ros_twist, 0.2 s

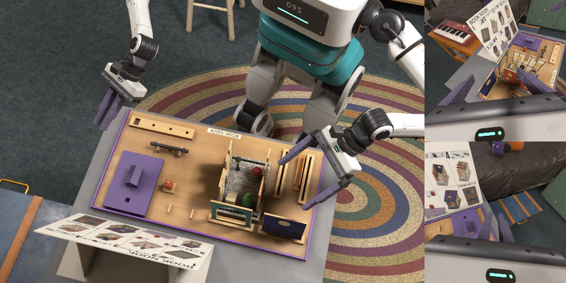R 674 -296 213, 73 -13 -67, -18 -98 0, 18. L 538 260 262, 62 -39 -68, -53 -85 0, 125. Base. Camera 1112 441 1550, -38 -29 -88, -58 81 -2

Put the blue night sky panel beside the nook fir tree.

right_twist: {linear: {x: 0.000, y: 0.000, z: 0.000}, angular: {x: 0.00, y: 0.00, z: 0.00}}
right_gripper: {position: 0.018}
left_twist: {linear: {x: 0.054, y: 0.026, z: -0.041}, angular: {x: 0.01, y: 0.01, z: -0.71}}
left_gripper: {position: 0.085}
cmd_vel: {linear: {x: 0.000, y: 0.000}, angular: {z: 0.00}}
